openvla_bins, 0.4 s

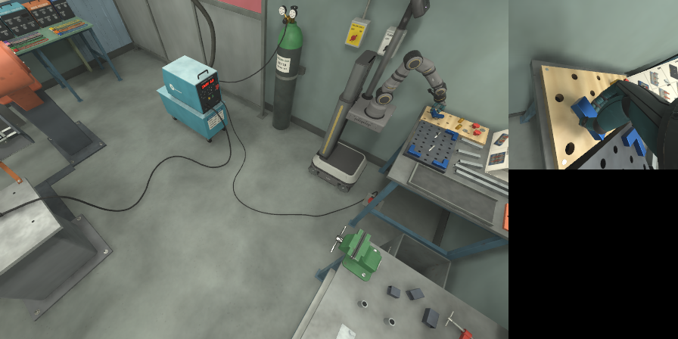R 1329 -429 1565, -5 58 81, 100 7 1, 18, tips 14 22 104, 13 53 105, 3 52 106. Base. Camera 1325, -2 -56 -83

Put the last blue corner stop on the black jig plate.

119 143 117 124 183 217 9 127 128 128 128 127 127 128 128 128 128 128 128
